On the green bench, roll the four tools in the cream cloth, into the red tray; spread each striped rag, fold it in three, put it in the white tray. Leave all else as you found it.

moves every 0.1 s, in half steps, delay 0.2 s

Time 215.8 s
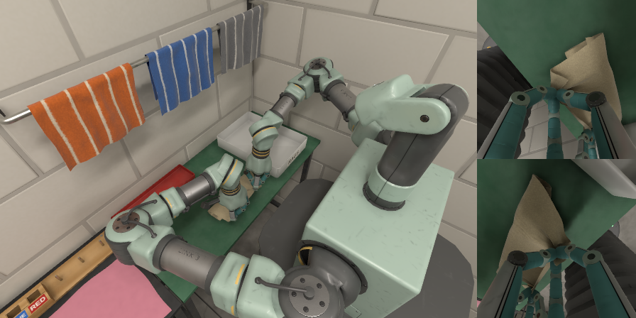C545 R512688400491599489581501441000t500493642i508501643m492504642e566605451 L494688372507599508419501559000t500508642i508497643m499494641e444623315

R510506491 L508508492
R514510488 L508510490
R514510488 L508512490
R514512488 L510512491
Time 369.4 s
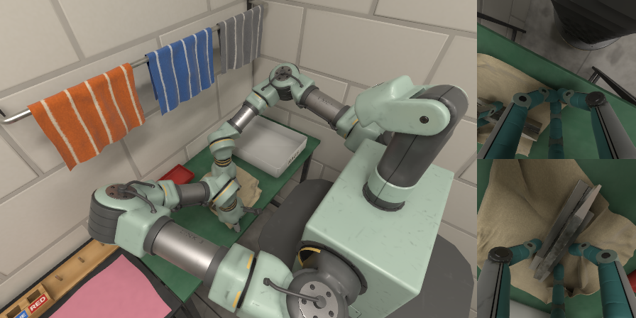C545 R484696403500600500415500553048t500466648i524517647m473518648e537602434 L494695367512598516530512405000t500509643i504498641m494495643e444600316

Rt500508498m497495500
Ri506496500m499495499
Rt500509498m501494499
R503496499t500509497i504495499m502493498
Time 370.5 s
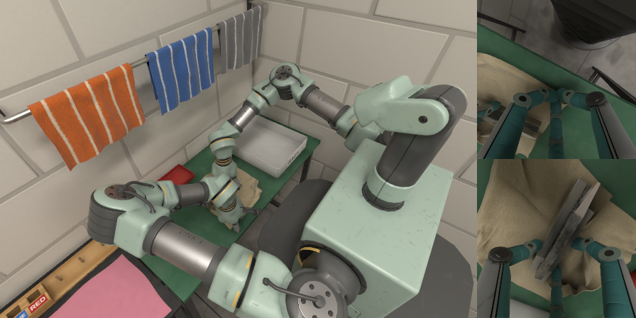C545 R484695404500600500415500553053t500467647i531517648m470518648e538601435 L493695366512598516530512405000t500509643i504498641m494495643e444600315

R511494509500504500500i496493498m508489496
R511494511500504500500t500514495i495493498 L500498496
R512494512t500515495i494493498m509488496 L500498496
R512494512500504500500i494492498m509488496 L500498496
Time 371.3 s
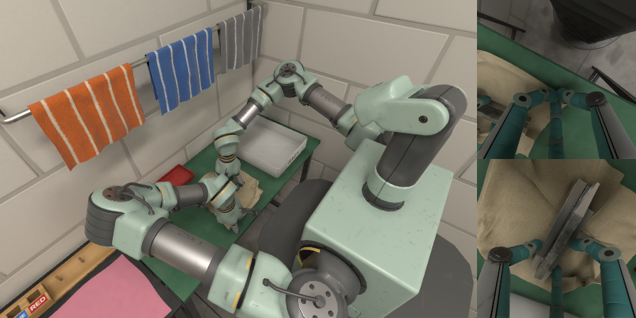C545 R488695408500600500418500557050t500467647i529516647m472517647e542601438 L492695366512598516530512405000t500509643i504498641m494495643e443600314

R506496502m510487495
R504496502t500519493
Ri492490496m509487495
Rt500520493m509486495
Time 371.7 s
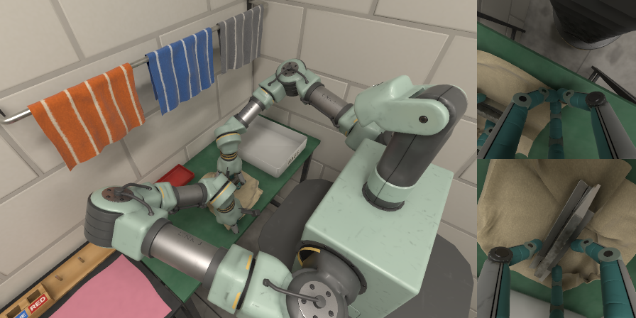C545 R488695409500600500418500558048t500467647i527517647m473516646e543600439 L492695365512598516530512405000t500509643i504498641m494495643e443600314

Ri492489496
Rt500520493
Rt500521493i492488496m509485495
hold
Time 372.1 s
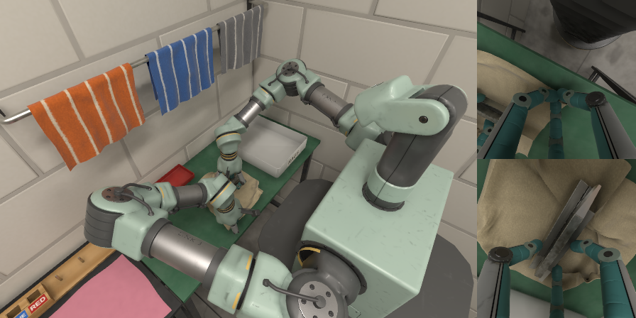C545 R489695410500600500418500558048t500468647i527517647m474517646e543600439 L492695365512598516530512405000t500509643i504498641m494495643e443600314

hold
Rt500522492i492487496m510484495 Lt500477484i475514477m528518474
Lt500485490i483509487m520513484
Rt500523492 Lt500500499i500499500m502503498
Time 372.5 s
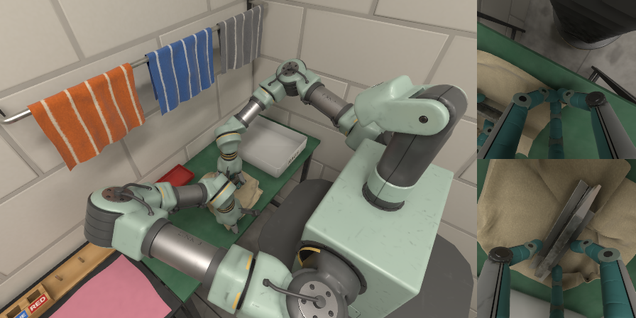C545 R489695410500600500418500558047t500468647i527517647m474517647e543600439 L492695365512598516530512405000t500509643i504498641m494495643e443600314

Ri492486496 Lt500510503i512492505m490496503
Rt500523491 Lt500512503i515491506m488494504
Rt500524491i492485495m510483494 Lt500512503i514491505m487494504
L503498499t500505501i506496502m493497502
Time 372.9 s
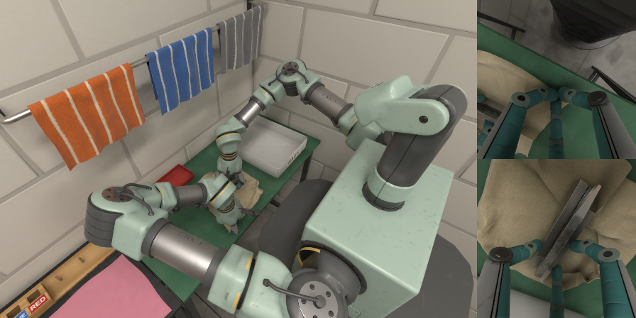C545 R489695410500600500418500558047t500468647i526517647m474517647e543600439 L492695365512598516530512405013t500516645i512493645m488493645e443600314

Lt500500501m498499500
Rt500525490m510482494 Lt500503500i504498500m497498500
Ri491484495
Rt500526490 Lm497498500
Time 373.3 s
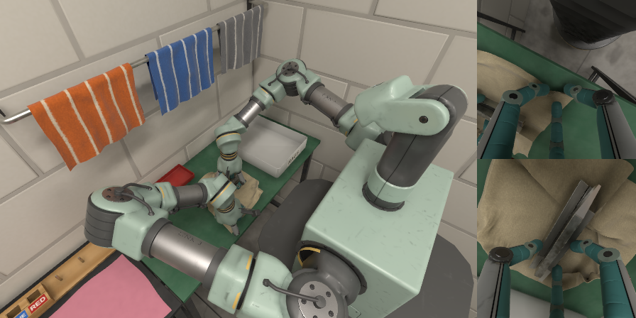C545 R489695410500600500418500558047t500468647i526517647m474516647e543600439 L492695365512598516530512405027t500521647i518489647m481489647e443600314

hold
Ri491483495m510481494 Lt500503500i502499500m497498500
Rt500527489i491483494 Lt500502500
hold
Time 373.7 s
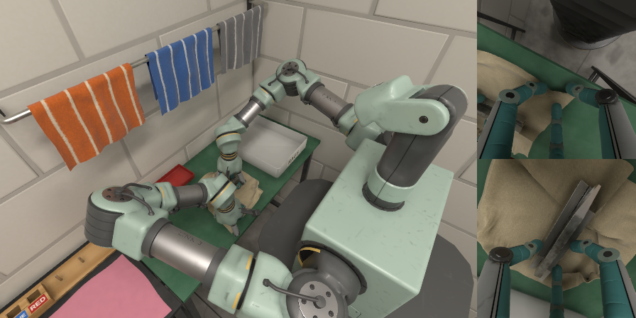C545 R489695410500600500418500558047t500468647i526517647m474516647e543600439 L492695365512598516530512405034t500525647i522487647m478488647e443600314

Ri491482494m510481493
Rt500528489
Ri491482493m510480493
Rt500528488
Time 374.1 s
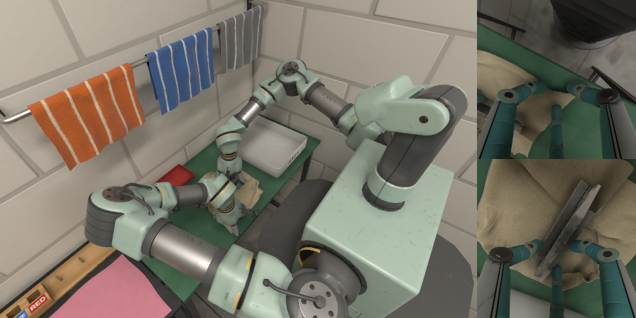C545 R489695410500600500418500558047t500468647i526517647m474516647e543600439 L492695365512598516530512405038t500527647i523487647m476486647e443600314

Rt500529488i491481493
hold
hold
Rt500529487i491480493m510479492 L502490496t500496500i497502500m504502500
Rt500530487 L502480496t500494498i492504497m508505497
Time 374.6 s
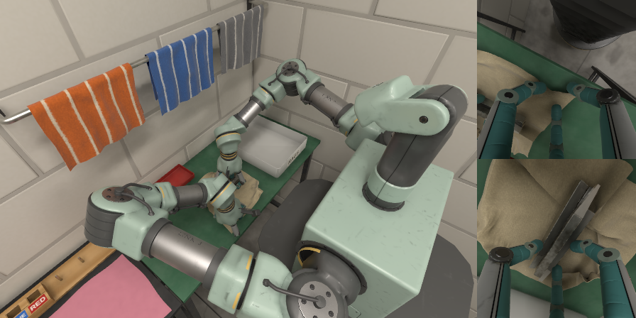C545 R489694410500600500418500558047t500468647i526517647m474516647e543600438 L492695365512598516530512405038t500527647i523487647m476486647e443600314

L500466496t500497500i497502500m503502500
Ri491479493 L498460495t500494498i492504497m507504497
R503500499 L495462496503502499500t500486494i483510491m517510491
Rm510478492 L491472496505502498500t500495501i496502501m505503501
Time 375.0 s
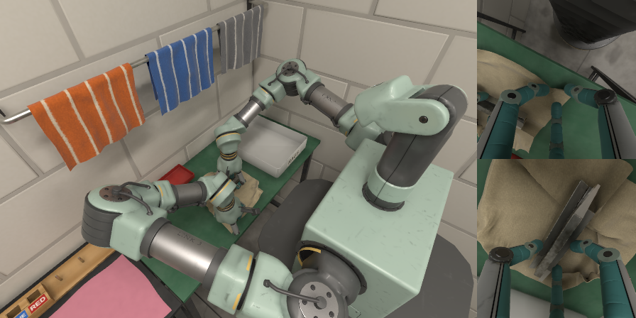C545 R489694410500600500418500558047t500468647i526517647m474516647e543600438 L492690365512598516530512405023t500520645i516490645m483490645e443596312

Ri490479492 L483482499508504497500t500498501i500500501m501501501
Rt500531486i490478492 L474486504509504495500t500493497i491505495m509505495
R502500496m510478491 L463490510511506494500t500500501i502499502m499499502
L456490516511506494500t500499502i501500503m499499503
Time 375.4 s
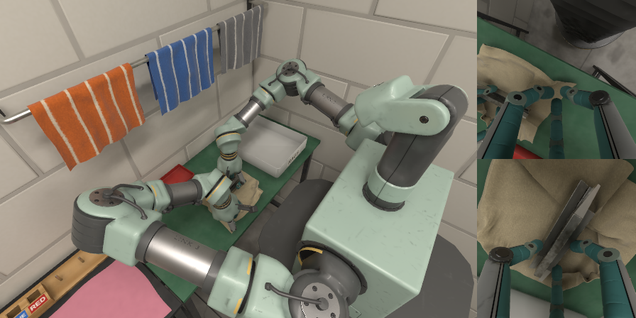C545 R489695410500600500418500558047t500468647i526517647m474516647e543600439 L489687365514597520529515405009t500514645i510494644m490494644e442594307

R503502497m510477491 L448492519511504494500i504498505m496497505
R503502499i490477492 L446494525511504494500t500498499i498501499m502501499
L443494528511504494500t500485492i481511488m519511488
Ri490477491 L444494531511506494500t500495498i494503497m506504497
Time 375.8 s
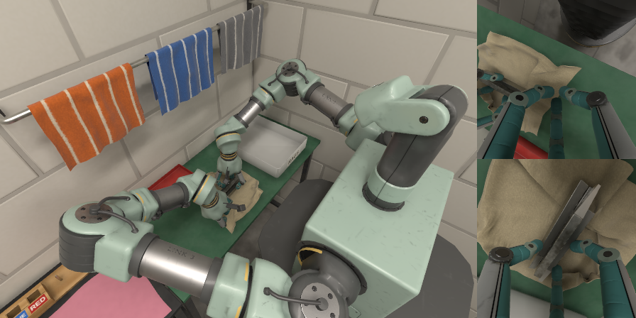C545 R489695409500600500418500558047t500468647i526517647m474516647e543600439 L481686369519595525526520406009t500513646i511494646m489494646e439596300

R503500499i490477491 L448494530511506494500t500491496i489506493m511506493
Rt500531485m510476491 L453496530511506494500t500503503i503498503m497498503e495524491
Rt500532485i490477491 L458498532t500502501i501499501m499499501e497518501
R503498499 L463500536505502498500t500501501i500499501m500500501e501520518
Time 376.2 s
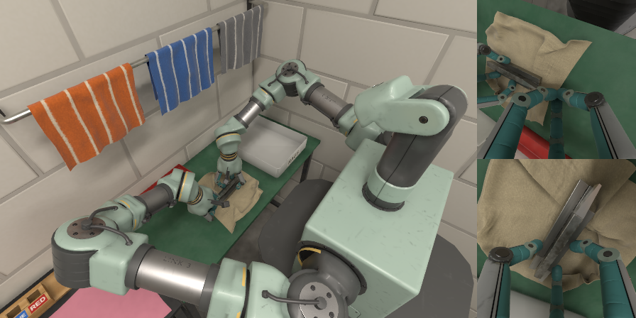C545 R489695409500600500418500558046t500468647i526516646m474516646e543601439 L471685374524592531524525406000t500508644i506497644m494497644e438599296

Ri490477492 L469504543t500499500e504524532
R503498499 L473506547t500493497i491505495m509505495e502542527
L483504536t500500501i501499502m499499502e501538522
Ri490477492m510477492 Lt500497499i496502498m504502498e501528513
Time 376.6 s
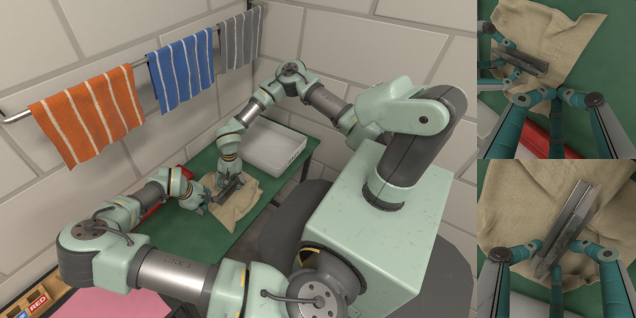C545 R489695409500600500418500558046t500467647i526515646m474515646e543601439 L465686382525591532523527406000t500509645i507496645m493496645e438603299

R500498500t500533484 Lt500502501i502498501m498498501
Li501499501
Ri490477492 Lt500501501m498499501
Rm510477492
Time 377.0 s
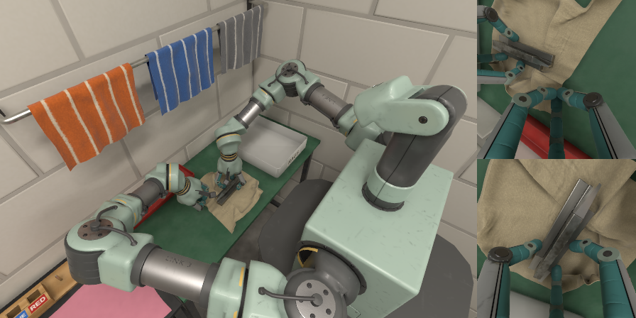C545 R489695409500600500418500558046t500467647i526515646m474515646e543601439 L464686384525591532523527407003t500510646i508495646m492495646e438606301

hold
L502498501
R503498499 L502500501
L501502503
L501504503
Rm509477493 L500504504
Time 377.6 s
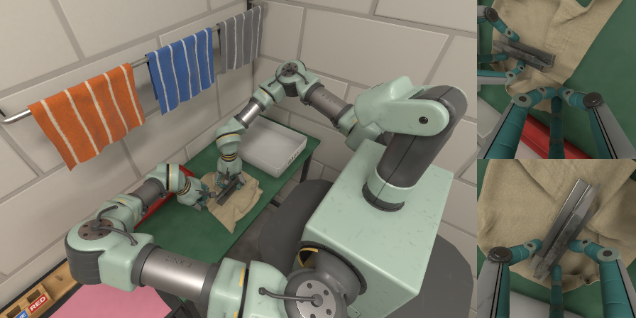C545 R489696409500600500418500558046t500467647i526515646m474515646e543601439 L464687384525591532524527407004t500510647i508495647m491495646e438606301

hold
Le500512504
hold
hold
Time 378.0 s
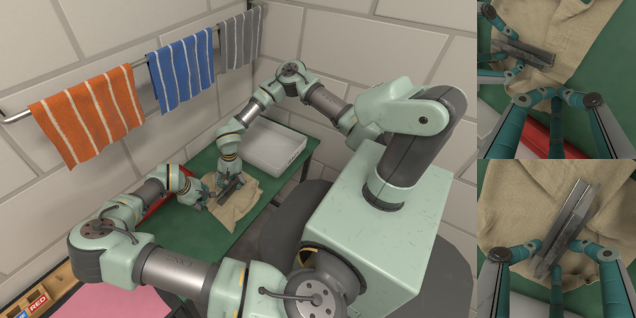C545 R489695409500600500418500558046t500467647i526515646m474515647e543601439 L464687385525591532523527407004t500510647i508495647m491495646e438607301

hold
Ri489478493 L503498499
hold
Rt500534483
hold
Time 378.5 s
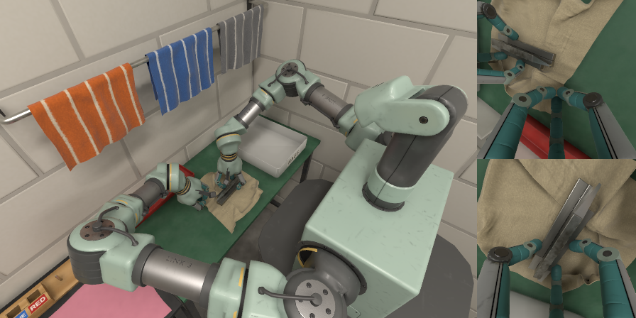C545 R489695409500600500418500558046t500467647i526515647m474515647e543601438 L464687385525591532524527407004t500510647i508495647m491495646e438607301

L500500496
L497502492
L498502490499498502500
Rt500534484i490478492
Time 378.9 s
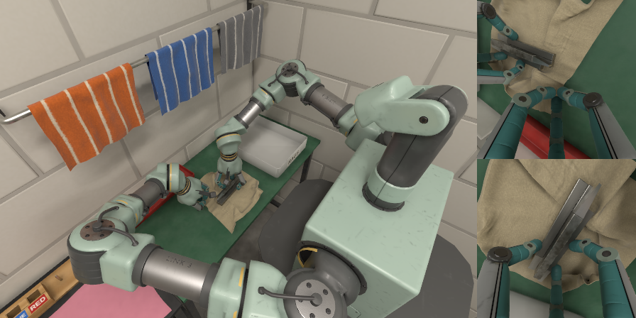C545 R489695409500600500418500558046t500467647i526515647m474515647e543601439 L463688385525591532524527407004t500510647i508495647m491495646e438608301

hold
L503496499500500500500
Ri489478491
hold
L501498498
hold
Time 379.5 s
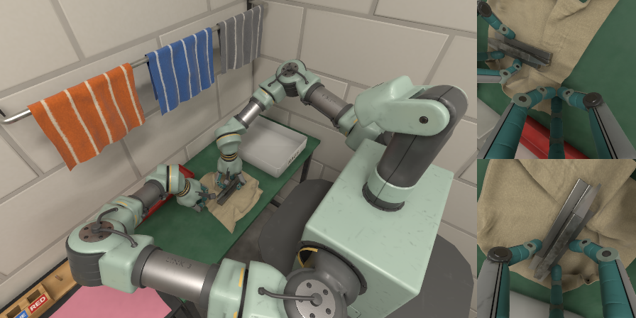C545 R489695409500600500418500558046t500467647i526515647m474515647e543601439 L463688384524591532524527407004t500510647i508495647m491495646e438607300

hold
Ri490479491m509478492
Rt500533484
L502498501499496497500
L501498503497492497500
L501498507496484494500
L501498509494480493500
Rt500533485 L501500509492474492500
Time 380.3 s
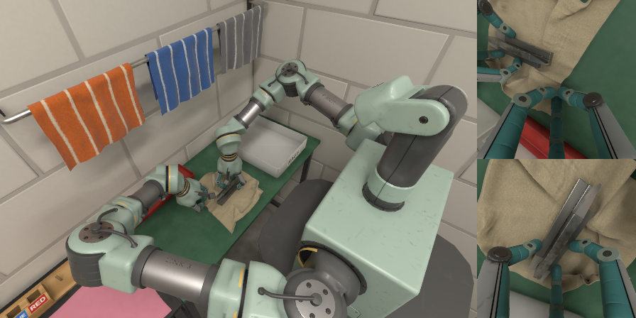C545 R489696409500600500418500558046t500467647i526515646m474515647e543601438 L463688384525591532527525407004t500510647i508495647m491495646e438608301

Rm508478492 L500502511490470492500
Ri490479492 L501504513491468490500
L501506513489468489500
L502506516489470489500
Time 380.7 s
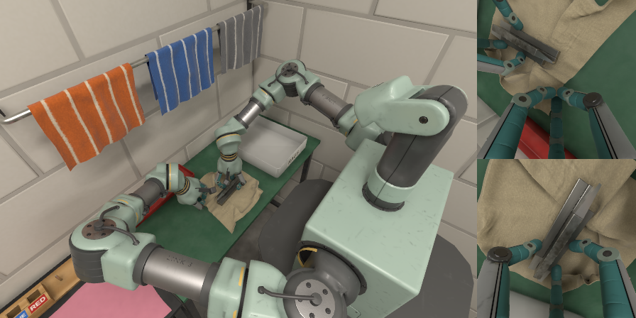C545 R489696409500600500418500558046t500467647i526515646m474515647e542601438 L463689386524592532542519411004t500510647i508495647m491495646e439608303

L502508516491470490500
L502510516492476492500
L505512515496482494500
L504512517
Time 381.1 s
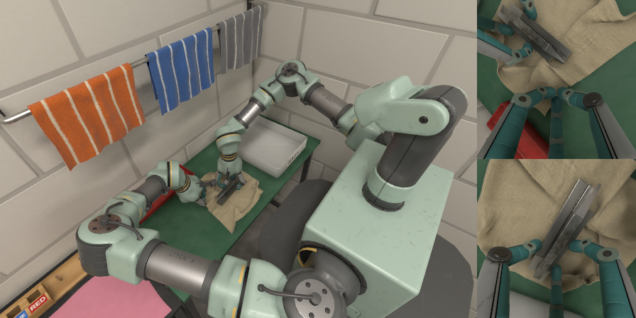C545 R489696409500600500418500558046t500467647i526515646m474515646e542601438 L462690389525592531559511420004t500510647i508495647m491495646e439610306

L505514515
L503512514
L502510510
L502506505
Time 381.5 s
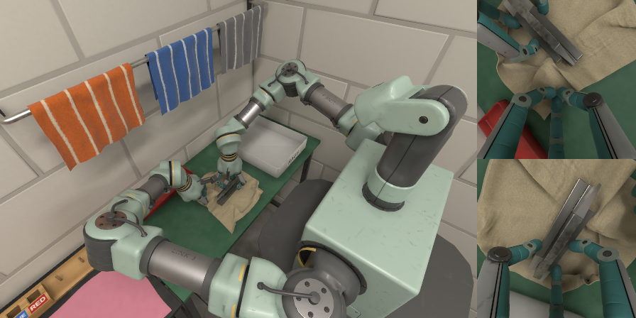C545 R489696409500600500418500558046t500467647i526515646m474515646e543601438 L463693392525592531564509423004t500510647i508495647m491495646e440612309

hold
hold
hold
Ri490479493
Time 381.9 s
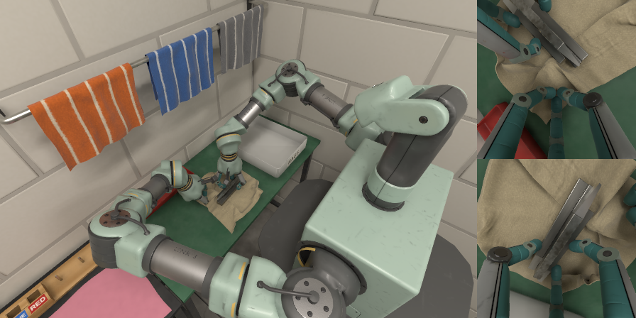C545 R489696409500600500418500558046t500467647i526515646m474515646e543601439 L463694393525592531563509423004t500510647i508495647m491495646e441613310

L503498499
Rt500533486 L503500499
Ri490480493 L503504497499498502500
L503508497
L503510497
L501510498
L501508498
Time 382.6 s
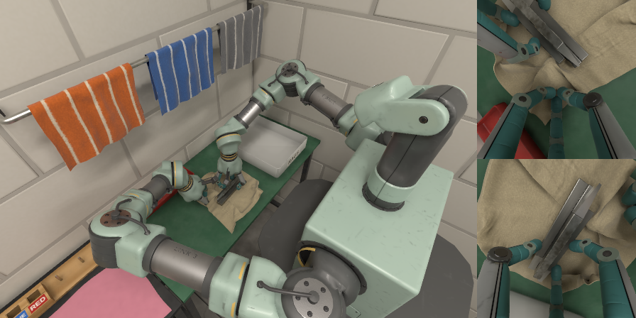C545 R489695409500600500418500558046t500467647i526515647m474515646e543601439 L463696393524592531564509424004t500510647i508495647m492495646e441613310

Rm507479493 L503498499
hold
Lt500501500
Ri489480493 Lm498499501
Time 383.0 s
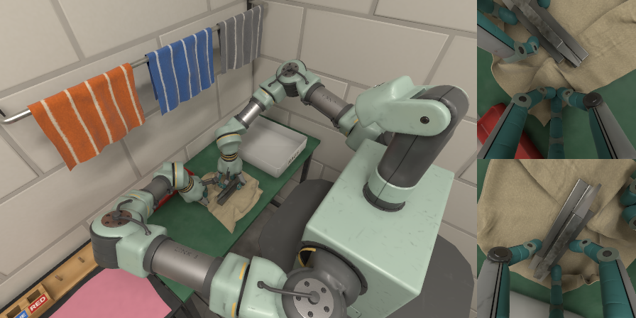C545 R489696409500600500418500558046t500467647i526515647m474515646e543601439 L463696393524592531564509424003t500509647i508495647m493495646e441614310

hold
Lm498499502
L501498498m497499502
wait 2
L501498498
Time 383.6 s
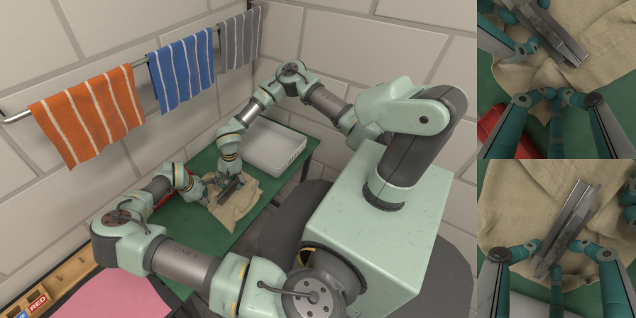C545 R489696409500600500418500558046t500467647i526515647m474515646e543601439 L463696393524592531564509424003t500510647i508495647m492495646e441613310

L498500495
L495500491m496499502
L494502489
Ri490480492 L495502487
Rm508480493 L495502487
L495502487m495499502
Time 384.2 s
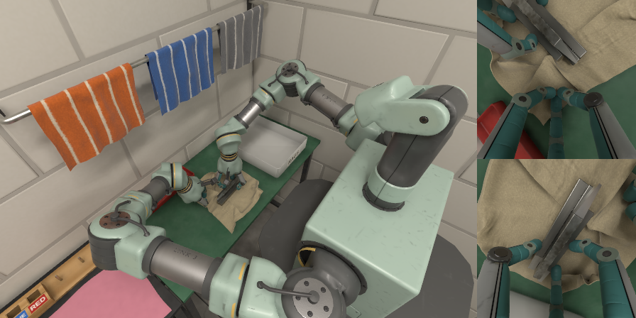C545 R489695409500600500418500558046t500467647i526515647m474515646e543601439 L462696392524592531564509424003t500510646i509495647m493495646e440614309

L494502489498500499500m494499502
Rt500533485 L494502489
L492502488
L493502486m493498503
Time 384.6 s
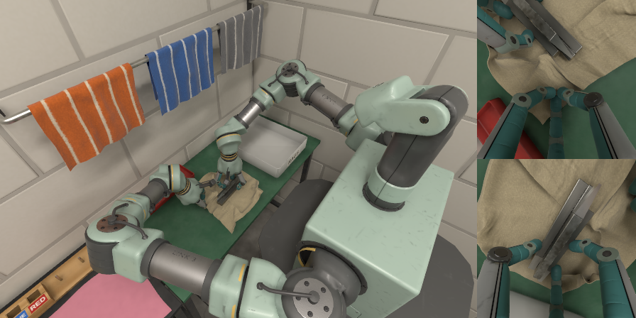C545 R489696409500600500418500558046t500467647i526515647m474515646e543601439 L461696390524592531564509424003t500510646i509495647m493495646e440614307

L493502486
L495502487
L495502487m492498503
Ri490481492 L495502487t500500501
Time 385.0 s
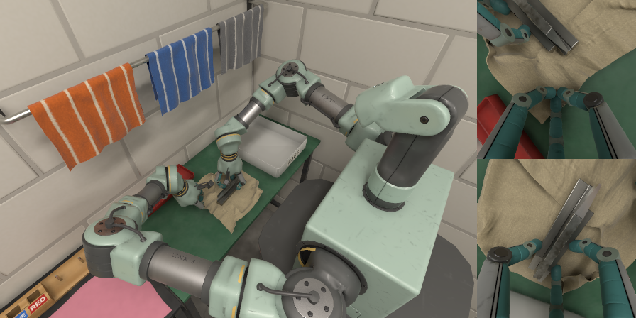C545 R489696409500600500418500558046t500467647i526515647m474515646e543601439 L459696388524592531564509424003t500510646i509495647m493495646e439614306

L495502487
Ri490481493 L493502486m492499503
L493504486
L493504486m492499504
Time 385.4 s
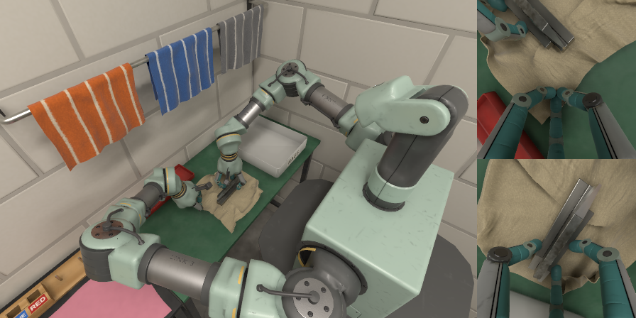C545 R489696409500600500418500558046t500467647i526515646m474515646e543601439 L458696387524592531564509424003t500509647i509495647m492495646e439614304

Lt500502501m491499504
hold
hold
Lt500502500
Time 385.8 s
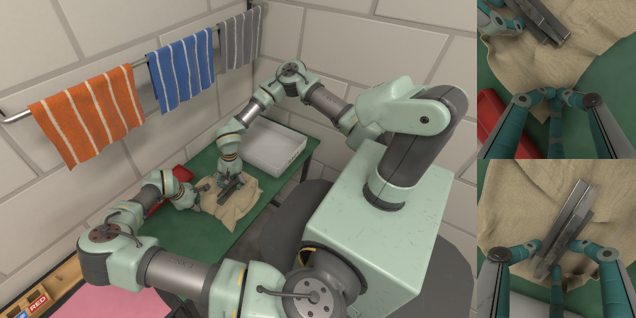C545 R489696409500600500418500558046t500467647i526515646m474515646e543601438 L457696385524592531564509424002t500509647i509495647m493495646e438614303

Lt500503500m490498504
hold
Lm489498504
hold
Rm508481494 Lm488498504
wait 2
Lt500500501m488498504
Lm487498504
hold
Ri491481494
hold
Rt500532486 Lm488498505
hold
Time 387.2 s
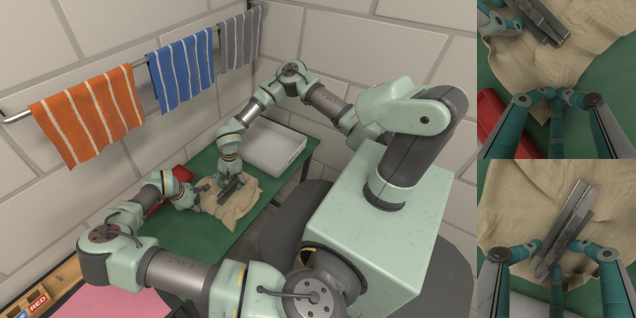C545 R489696409500600500418500558047t500467647i526515647m474515647e542601439 L457696385524592531564509424004t500510647i509495647m492495646e438613303

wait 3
Rt500514496i494492498m505492498
Ri487491495m513491495
Rt500522492i475485488m524485488 Lm487497505
Rt500531486i466479478m534479478 Lt500500499
Rt500530486i475480483m526480483
Rt500527488i490482491m510482491
Rt500524491i504483499m496483499
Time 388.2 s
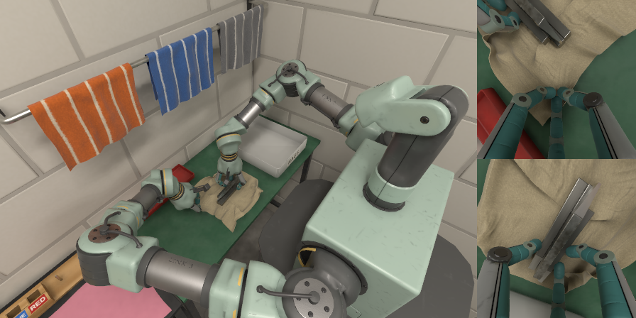C545 R489695409500600500418500558028t500466647i508514641m492514641e543601439 L457696385524592531564509424004t500510647i509495647m492495646e438613303

Rt500521493i509485501m491484501
R501496498t500520493i512485502m488485502
R503494499t500519493i512487501m488486501
R503492499t500519494i511489501m489488501
